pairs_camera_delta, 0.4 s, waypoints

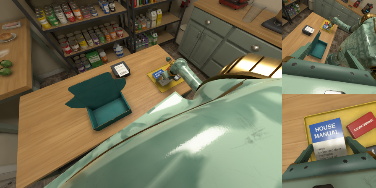R 174 -135 748, -25 12 96, 83 -48 27, 109. L -346 -9 121, 66 -12 74, 65 59 -48, 110. Base. Camera 624, 0 -48 -88

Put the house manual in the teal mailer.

R: position x=+0 y=-4 z=-7 grip=-21 | L: position x=+0 y=+0 z=+0
